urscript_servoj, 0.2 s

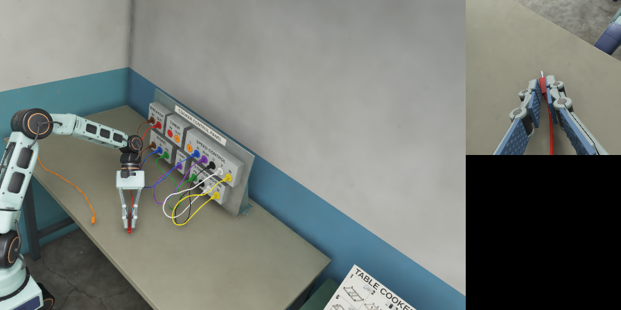R joints -44 41 -47 94 -8 81 125, 433 -65 29, -39 -59 -70, -83 55 0, 10. Torso joints 149. Base. Camera -176 -845 1072, 68 47 -57, 66 -72 20
servoj([-0.7651, 0.7240, -0.8255, 1.6461, -0.1440, 1.4197, 2.1733])
rq_move(236)
set_torso([0.149])
set_base([0.000, 0.000, 0.0000])

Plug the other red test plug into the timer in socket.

servoj([-0.7787, 0.6957, -0.8361, 1.6294, -0.1653, 1.4513, 2.1562])
rq_move(254)
set_base([0.000, 0.000, -0.0002])
